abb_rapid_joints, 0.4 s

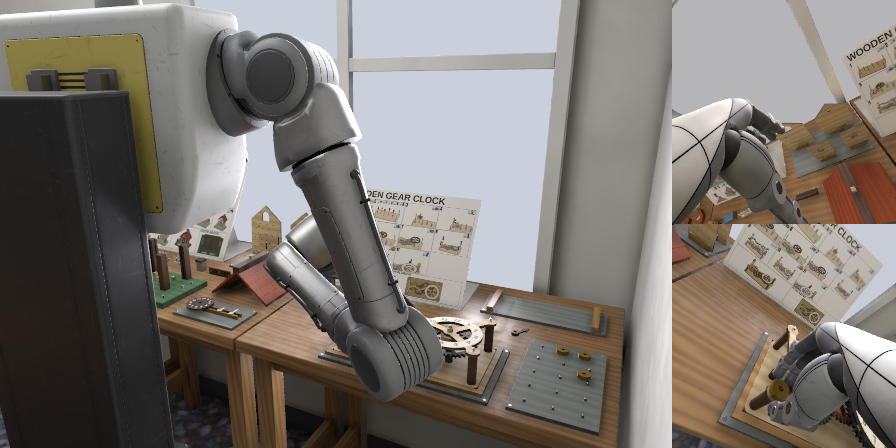R joints -7 26 -47 124 -21 -84 64, 404 -186 95, 0 -1 -100, 97 -25 0, 29, tips 15 28 134, 26 73 135, 7 73 135, -11 44 71. L joints 79 66 -88 122 47 -65 87, 649 202 370, 0 0 -100, -100 0 0, 104, tips 9 10 133, 25 -112 135, 6 -113 135, -11 -113 131. Torso joints 911. Base. Camera -565 -525 607, 90 32 -29, 33 -94 -2
T_ROB_R: MoveAbsJ [-7.0,26.0,-46.9,124.3,-21.4,-84.4,64.4], vmax, fine, tool0;
T_ROB_R: g_MoveTo 28.8;
T_ROB_R: Set_thumb [14.9,28.0,134.0];
T_ROB_R: Set_index [26.0,72.7,135.3];
T_ROB_R: Set_middle [7.0,73.3,135.4];
T_ROB_R: Set_ring [-10.7,43.6,71.4];
T_ROB_L: MoveAbsJ [79.5,66.2,-88.3,122.5,46.7,-65.4,87.5], vmax, fine, tool0;
T_ROB_L: g_MoveTo 103.7;
T_ROB_L: Set_thumb [8.8,9.9,133.1];
T_ROB_L: Set_index [24.9,-112.5,134.8];
T_ROB_L: Set_middle [6.5,-112.5,135.3];
T_ROB_L: Set_ring [-11.4,-113.2,131.3];
Set_torso [910.9];
Set_base [0.0,0.0,0.0];

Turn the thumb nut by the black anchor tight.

T_ROB_R: MoveAbsJ [3.5,51.7,-54.6,128.4,10.1,-52.7,35.4], vmax, fine, tool0;
T_ROB_R: g_MoveTo 29.4;
T_ROB_R: Set_thumb [14.6,27.7,134.0];
T_ROB_R: Set_middle [6.8,74.0,135.4];
T_ROB_R: Set_ring [-10.7,43.7,71.5];
T_ROB_L: MoveAbsJ [79.5,66.2,-88.3,122.4,46.7,-65.3,87.4], vmax, fine, tool0;
Set_base [0.1,0.0,0.0];
